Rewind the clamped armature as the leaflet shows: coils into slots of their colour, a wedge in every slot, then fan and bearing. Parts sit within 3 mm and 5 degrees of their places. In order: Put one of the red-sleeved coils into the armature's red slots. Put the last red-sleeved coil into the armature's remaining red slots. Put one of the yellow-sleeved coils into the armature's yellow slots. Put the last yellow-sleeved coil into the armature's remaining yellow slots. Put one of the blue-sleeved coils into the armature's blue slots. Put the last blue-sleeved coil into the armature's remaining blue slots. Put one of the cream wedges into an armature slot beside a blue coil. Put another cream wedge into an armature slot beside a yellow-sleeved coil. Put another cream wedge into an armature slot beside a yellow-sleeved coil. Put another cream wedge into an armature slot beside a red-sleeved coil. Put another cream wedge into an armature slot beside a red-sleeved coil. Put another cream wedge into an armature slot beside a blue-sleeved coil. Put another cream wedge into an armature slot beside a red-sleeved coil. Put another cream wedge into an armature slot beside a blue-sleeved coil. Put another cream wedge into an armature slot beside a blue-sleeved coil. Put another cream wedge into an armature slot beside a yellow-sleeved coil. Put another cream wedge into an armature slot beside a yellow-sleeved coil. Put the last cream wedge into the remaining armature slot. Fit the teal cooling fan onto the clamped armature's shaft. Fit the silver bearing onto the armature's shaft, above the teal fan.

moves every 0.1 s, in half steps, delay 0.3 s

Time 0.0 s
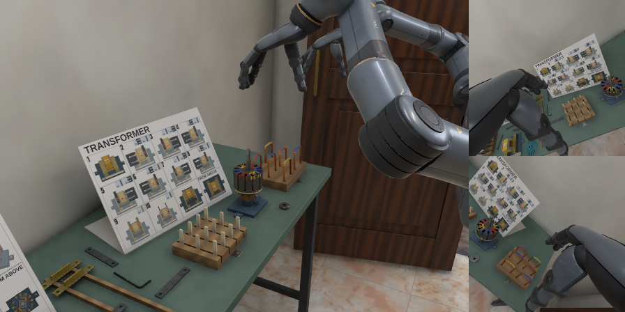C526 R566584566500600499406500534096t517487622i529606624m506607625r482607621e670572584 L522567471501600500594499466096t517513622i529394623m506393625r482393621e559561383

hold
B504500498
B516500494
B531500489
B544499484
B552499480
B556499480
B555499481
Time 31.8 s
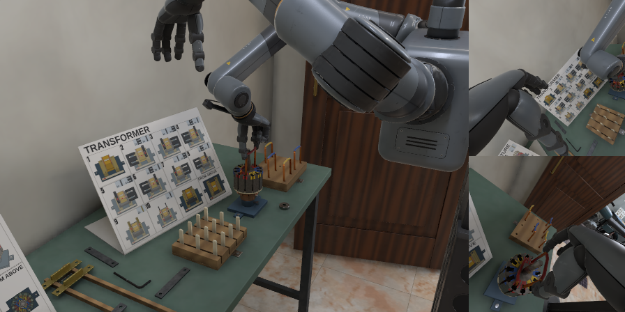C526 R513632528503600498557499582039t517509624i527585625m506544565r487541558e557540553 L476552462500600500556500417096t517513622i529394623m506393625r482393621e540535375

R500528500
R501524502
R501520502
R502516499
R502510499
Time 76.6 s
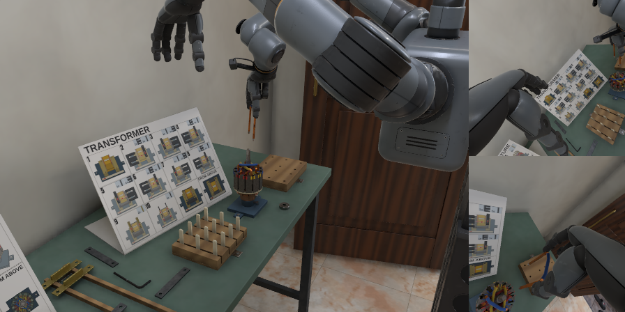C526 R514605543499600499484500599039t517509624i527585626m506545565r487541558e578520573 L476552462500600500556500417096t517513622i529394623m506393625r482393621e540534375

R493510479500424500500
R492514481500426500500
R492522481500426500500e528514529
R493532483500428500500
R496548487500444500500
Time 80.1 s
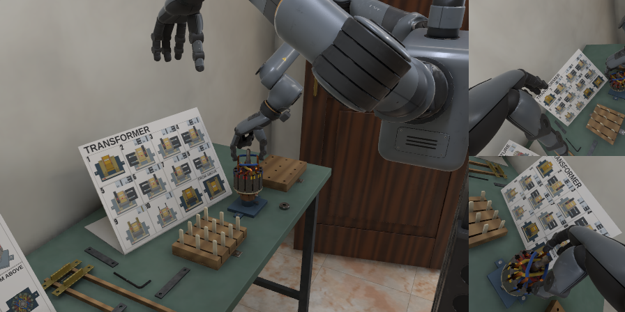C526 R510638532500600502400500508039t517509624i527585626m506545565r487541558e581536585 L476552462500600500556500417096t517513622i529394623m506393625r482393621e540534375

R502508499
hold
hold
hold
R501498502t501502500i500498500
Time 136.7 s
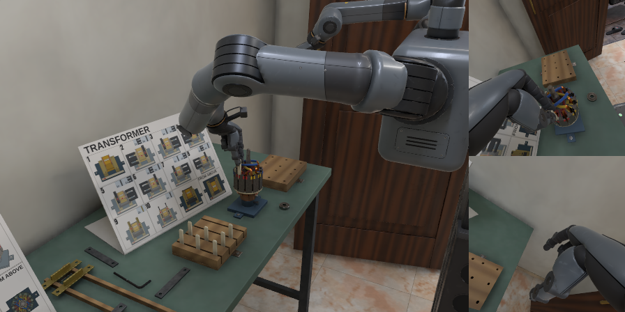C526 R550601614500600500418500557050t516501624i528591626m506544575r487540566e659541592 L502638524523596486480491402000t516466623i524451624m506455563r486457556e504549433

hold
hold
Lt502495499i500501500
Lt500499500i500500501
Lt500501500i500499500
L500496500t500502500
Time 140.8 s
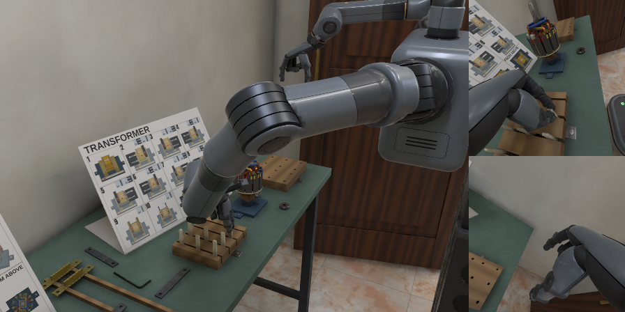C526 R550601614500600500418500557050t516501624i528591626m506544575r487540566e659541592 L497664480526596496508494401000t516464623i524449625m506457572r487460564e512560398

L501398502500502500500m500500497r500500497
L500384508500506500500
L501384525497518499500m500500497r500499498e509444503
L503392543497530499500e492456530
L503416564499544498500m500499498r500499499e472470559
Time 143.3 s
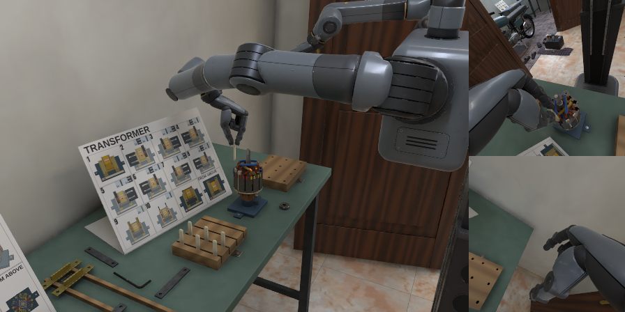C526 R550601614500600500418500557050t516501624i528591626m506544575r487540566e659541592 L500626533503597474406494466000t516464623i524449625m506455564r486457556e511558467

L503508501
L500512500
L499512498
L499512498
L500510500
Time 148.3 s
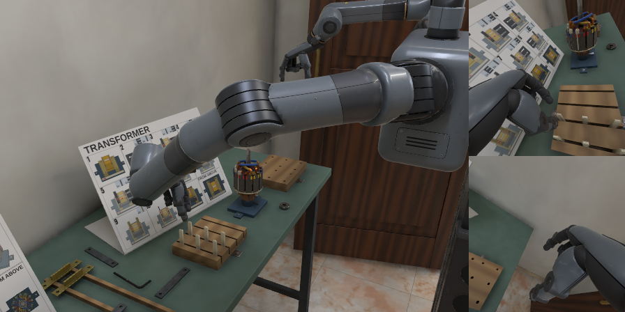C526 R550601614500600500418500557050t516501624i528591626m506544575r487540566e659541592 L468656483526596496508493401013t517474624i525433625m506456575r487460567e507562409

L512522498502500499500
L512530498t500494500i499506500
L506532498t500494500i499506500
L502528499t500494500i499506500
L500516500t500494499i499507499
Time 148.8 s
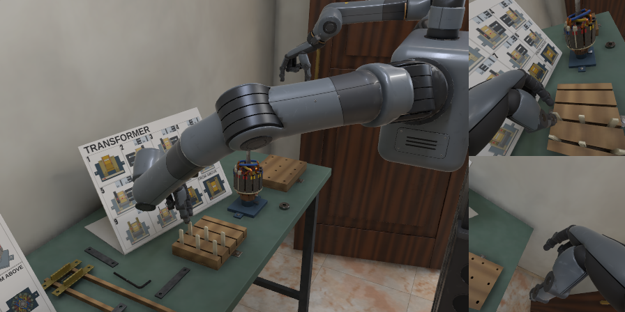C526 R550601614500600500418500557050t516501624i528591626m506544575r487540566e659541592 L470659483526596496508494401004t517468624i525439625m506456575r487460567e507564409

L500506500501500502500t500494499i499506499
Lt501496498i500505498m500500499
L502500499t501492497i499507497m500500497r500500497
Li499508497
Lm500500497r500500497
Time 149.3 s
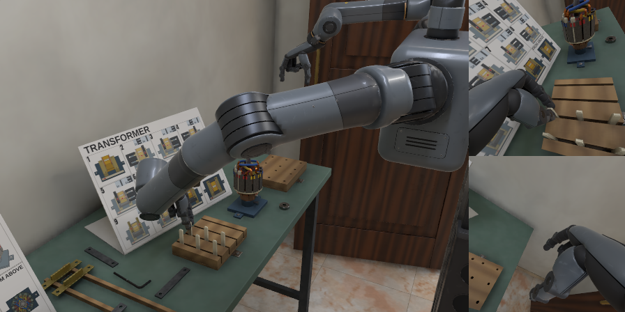C526 R550601614500600500418500557050t516501624i528591626m506544575r487540566e659541592 L470664482526597497508494400000t516462624i524446625m506456575r487460567e507567410

Lm500500497r500500497
L500498500m500500497r500500497
L500488500t502492498m500500497r500500497
L500472500
L500448500m500500497r500499497
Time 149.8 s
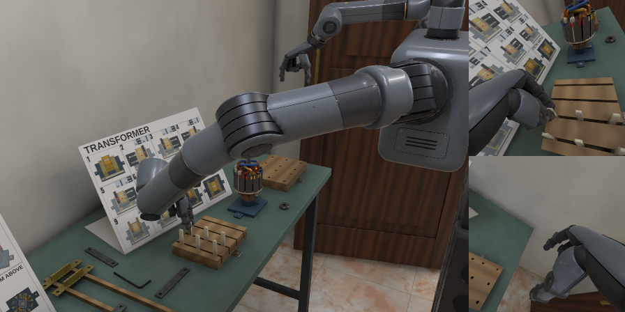C526 R550601614500600500418500557050t516501624i528591626m506544575r487540566e659541592 L470664482526597497508494400000t516461623i524447625m506456570r487459562e508567409

L502424499
L503400501500502500500m500500497r500499498
L505386503500508500500e510430486
L509384510499520498500t503493498m500499498r500499499
L517386520499532498500
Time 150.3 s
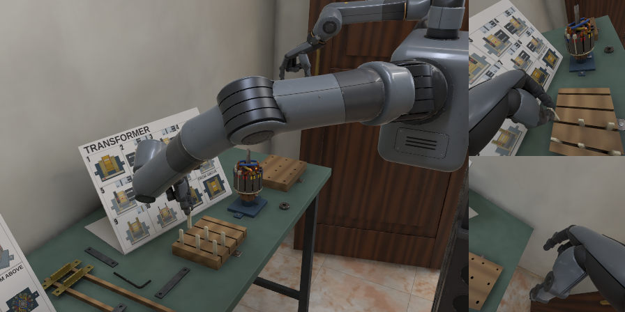C526 R550601614500600500418500557050t516501624i528591626m506544575r487540566e659541592 L470647483525597497508495400000t516461623i524447625m506456566r487458558e509556405

L524404530499548498500
L530422537499562498500
L534444542497570499500
L535460546498574501500
L538476547500576500500
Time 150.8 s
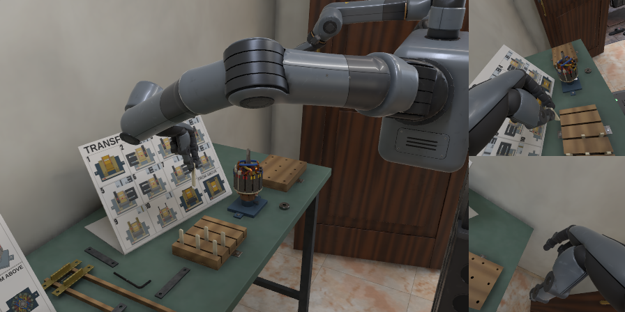C526 R550601614500600500418500557050t516501624i528591626m506544575r487540566e659541592 L474621487523597490478495403000t516461623i524447625m506455564r486458557e510545407

L540486546500576500500
L539494544498576501500
L538498543498574501500
L541500544499576498500e503500591
L538500543500576500500
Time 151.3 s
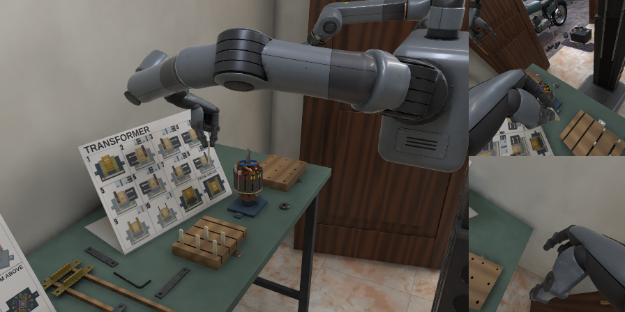C526 R550601614500600500418500557050t516501624i528591626m506544575r487540566e659541592 L484613499510597477420494440000t516461623i524447625m506455564r486457557e505545427

L538500543500574500500
L540500542498574501500
L540500540499576503500
L538500541501574502500
L540500540500574500500
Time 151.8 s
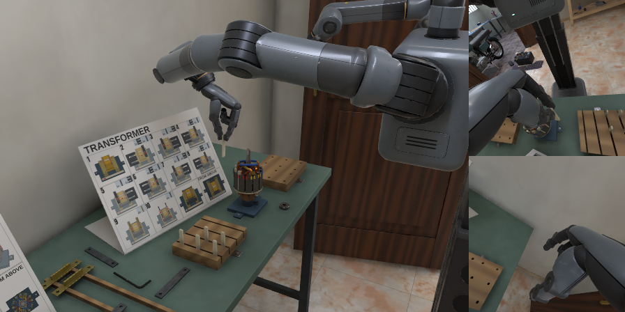C526 R550601614500600500418500557050t516501624i528591626m506544575r487540566e659540592 L494612510493597476400495508000t516461623i524447625m506455564r486457557e506545451

L539500538500576500500
L537500539500576500500
L537500539500574500500
L537502539501574502500e533472540
L537506539501576502500
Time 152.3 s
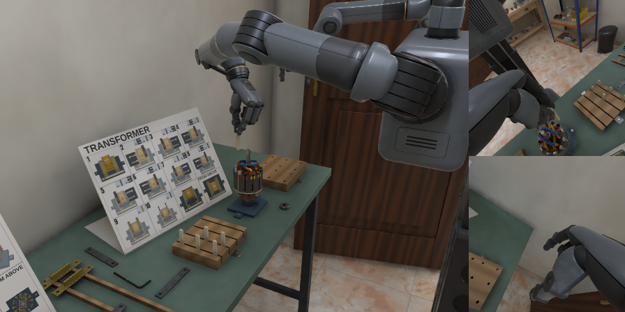C526 R550601614500600500418500557050t516501624i528591626m506544575r487540566e659540592 L504613522479597487431495572000t516461623i524447625m506455564r486457557e514542468

L537518539500574500500
L532532536500568500500
L525554528500554500500
L516568518501534502500
L507558508500516500500
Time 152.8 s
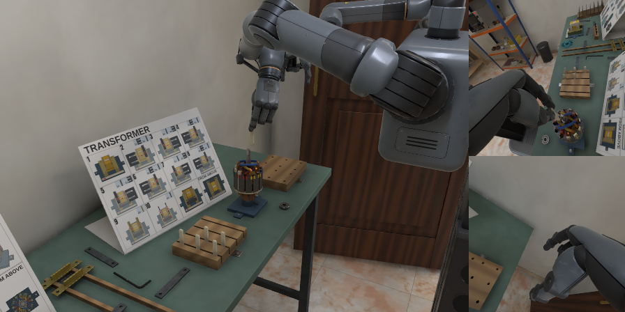C526 R551601614500600500418500557050t516501624i528591626m506544575r487540566e659541592 L514616533475597504495495600000t516461623i524447625m506455564r486457557e522537478

L501536502
L499518498
hold
hold
hold
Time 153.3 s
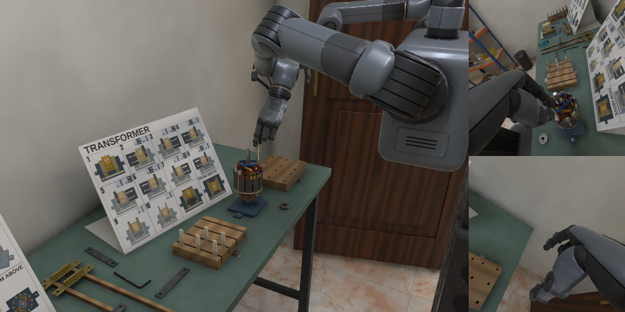C526 R550601614500600500418500557050t516501624i528591626m506544575r487540566e659541592 L517629537477597509517496598000t516461623i524447625m506455564r486457557e525542483

hold
L500502500499500503500
L500504500497500503500
L500506500
L502510499498502501500
L502512499
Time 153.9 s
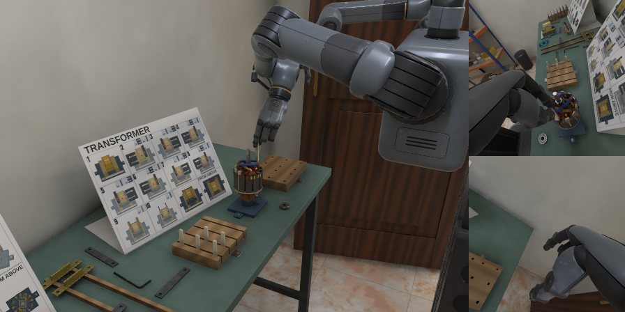C526 R550601614500600500418500557050t516501624i528591626m506544575r487540566e659541592 L517630537475597508517496598000t516461623i524447625m506455564r486457557e525543484

L499512498500500500500
L499510498
L500510500
L500510500
L500512500
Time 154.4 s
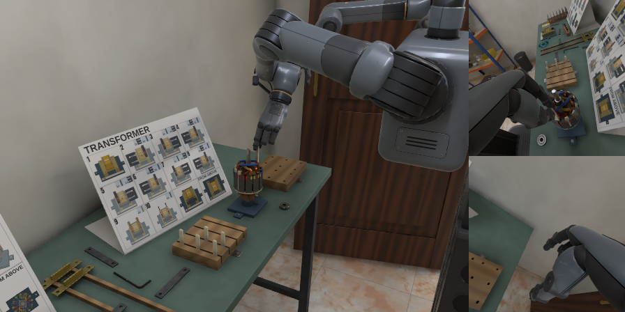C526 R550601614500600500418500557050t516501624i528591626m506544575r487540566e659541592 L517632537475597507518497598000t516461623i524447625m506455564r486457557e526544484

L500512500
L500510500
L499510498
L499512498
L500512500
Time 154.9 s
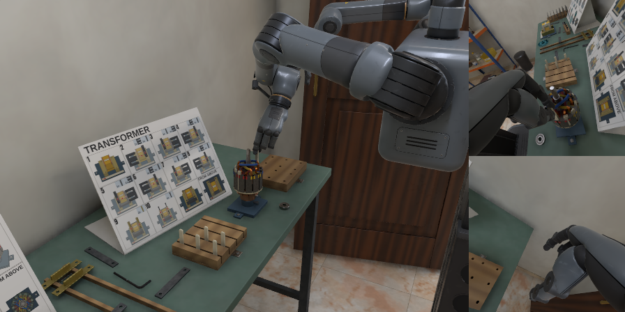C526 R550601614500600500418500557050t516501624i528591626m506544575r487540566e659541592 L517635537475597507518498598000t516461623i524447625m506455564r486457557e526546485

L500510500
L500508500
hold
hold
hold
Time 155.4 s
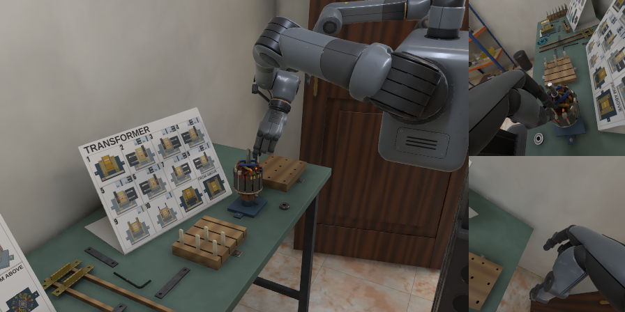C526 R550601614500600500418500557050t516501624i528591626m506544575r487540566e659541592 L517638537475597507518497598000t516461623i524447625m506455564r486457557e526548485

Lt501496499i499505498
L499498498t500499500i500501500
Lt500501500i500499500
L500496500t500501500i500498500
L500484500t500502500i500498500
L499464498t500503500i500497500
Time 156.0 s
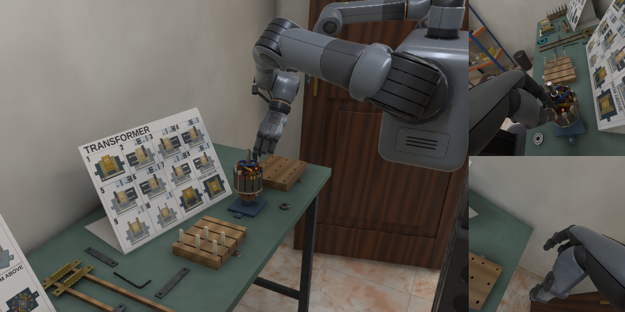C526 R550601614500600500418500557050t516501624i528591626m506544575r487540566e659541592 L517639536475597507518497598000t516462624i524446625m506455564r486457557e526548485

L493440485500498500500t501507500i501493500m500501503r500501503
L486426469500496500500t501510500i501490500m500500506r500502506
L468444439500492500500m500500506r500502506
L456474411500488500500m500500506r500501505e461460428
L448494399499488498500m500501505r500500504e462464420
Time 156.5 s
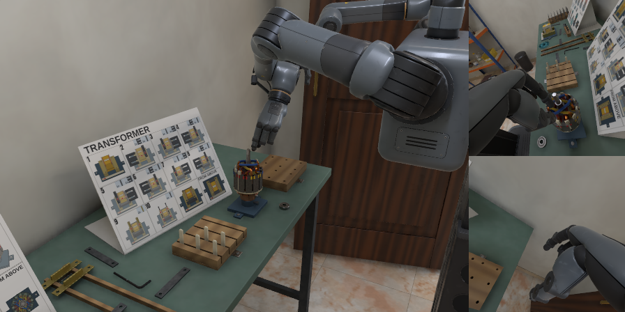C526 R551601614500600499418500557050t516501624i528591626m506544575r487540566e659541592 L515629534475597507517497599003t517467624i525440625m506456565r487458559e525543483

L447500397499488498500m500501504
L448500399502486499500r500500502
L448500399500486500500
L450504398499486498500
L450510400499486498500
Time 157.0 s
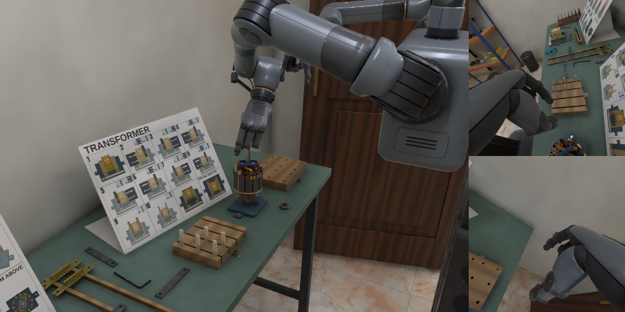C526 R550601614500600500418500557050t516501624i528591626m506544575r487540566e659541592 L503623510475597505507496600012t517474624i525434625m506457574r487460566e515532463

L452530406500488500500
L457556417500490500500
L469580441500492500500
L480596464500494500500e485546507
L491596484
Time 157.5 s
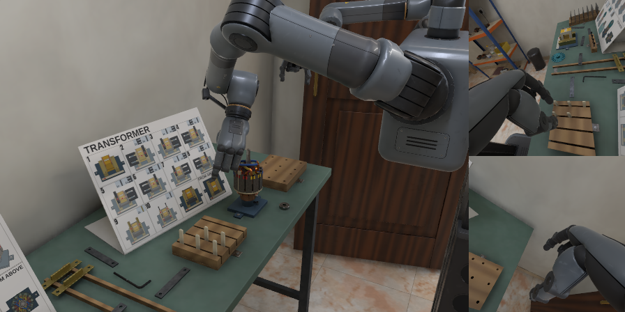C526 R550601614500600500418500557050t516501624i528591626m506544575r487540566e659541592 L489628483475597504494495600012t517474624i525433625m506457574r487460567e509530440

L499584496
L502558499
L502534499
L500514500
hold
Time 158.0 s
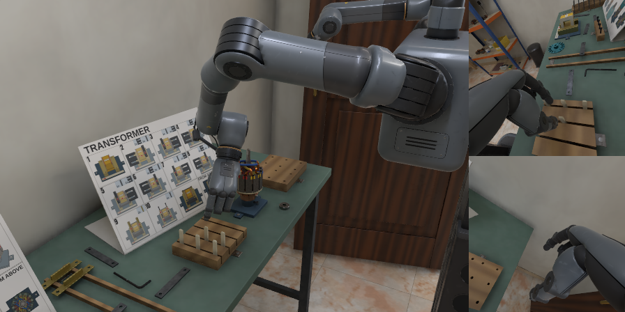C526 R550601614500600500418500557050t516501624i528591626m506544575r487540566e659541592 L485652476475597502491495599012t517474624i525433625m506457574r487460567e505543441

hold
L494510502t500496500i500504500
L488522502498500501500t500494500i499507500
L490532501
L492534500t500495500i499507500
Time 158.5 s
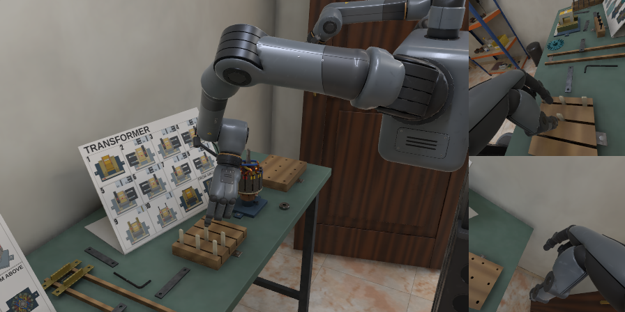C526 R550601614500600500418500557050t516501624i528591626m506544575r487540566e659541592 L485656476475597503491495599012t517474624i525434625m506457574r487460567e505546442

L496526499t500495500i499507500
L500514500t500495500i499507500
L502506499t500495500i500507499
Lt500495500
Lt500497499i499505498
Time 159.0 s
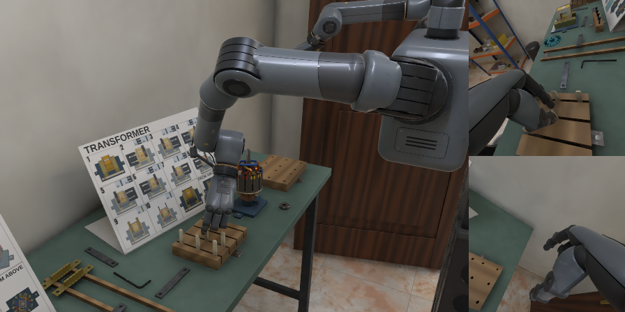C526 R550601614500600500418500557050t516501624i528591626m506544575r487540566e659541592 L483663476475597501491496600000t517465624i524444626m506457574r487460567e504552445

Lt501493497i499508497m500500498r500500498
Lt501491496i499510496m500500497r500500497
Li499509497m500500497r500500497
L500498500t502492498m500500497r500500497
L500488500m500500497r500500497
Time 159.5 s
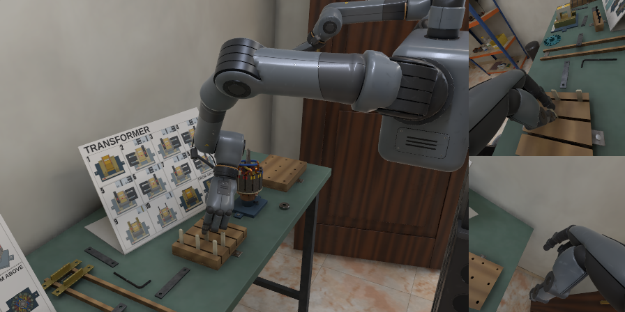C526 R550601614500600500418500557050t516501624i528591626m506544575r487540566e659541592 L483664476475597502491496600000t516463624i524448625m506457573r487460566e504553445

L500472500m500500497r500500497
L500448500
L500424500m500500497r500500497
L501402502
L503388503497502499500t503491497m500500497r500499498
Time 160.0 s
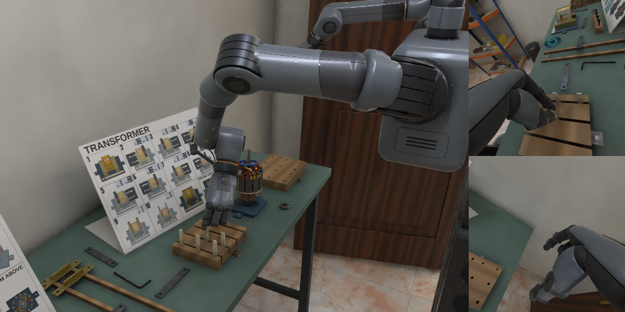C526 R550601614500600500418500557050t516501624i528591626m506544575r487540566e659541592 L483659476475597502491496600000t516463624i524449625m506456568r487460561e505550444

L509382510497504499500e519428475
L515384521500508500500e524430482
L525396538500516500500m500499499r500499499
L537408558498524501500
L548438575498530501500
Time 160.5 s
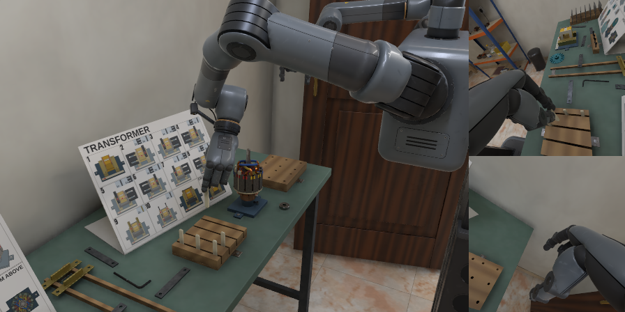C526 R550601614500600500418500557050t516501624i528591626m506544575r487540566e659541592 L484630478475597502494496600000t516463624i524449625m506456565r487459558e508533437

L557466589500534500500
L561488594499538498500
L561496596500540500500e519494574
L559500597502538499500e523496574
L561502596502538499500
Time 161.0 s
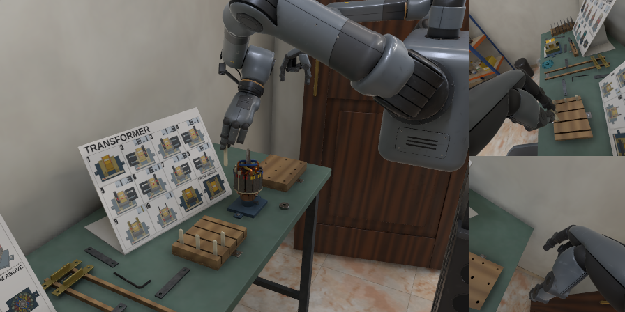C526 R550601614500600500418500557050t516501624i528591626m506544575r487540566e659541592 L497613497476597509520496598000t516463623i524449625m506455564r487458557e513522442

L560508592502538499500
L557520589502538499500
L544544566502528499500
L528562542502518499500
L512554519
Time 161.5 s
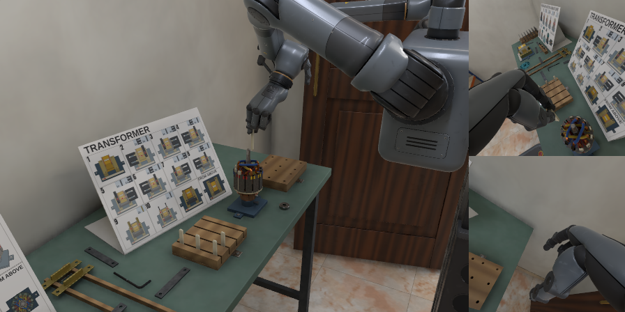C526 R551601614500600500418500557050t516501624i528591626m506544575r487540566e659541592 L514614524482597517554495584000t516463623i524449625m506455564r487458557e519522463

L502536506502502499500
L499518498
hold
hold
hold
